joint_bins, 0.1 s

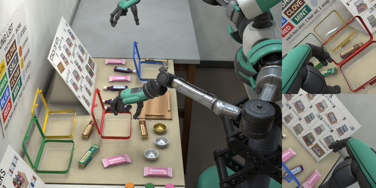R joints 109 71 -83 91 92 -63 2, 599 -346 236, 8 2 -100, 94 33 9, 96, tips 15 -12 123, 23 106 124, 6 106 125, -10 40 66, -21 39 60. L joints 87 72 -77 116 53 -53 47, 580 251 144, 23 -5 -97, -96 13 -24, 55, tips 15 -10 124, 23 -80 125, 6 -80 126, -10 -40 66, -22 -39 60. Torso joints 201. Base. Camera 530 1586 1075, 0 -84 -54, -100 0 1

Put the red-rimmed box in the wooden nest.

128 128 128 128 128 128 128 255 128 128 128 128 128 128 128 128 128 128 128 128 128 128 128 125 126 127 131 119 126 137 125 128 127 128 128 129 128 128 129 128 128 128 128 128 128 128 128 128 128 128
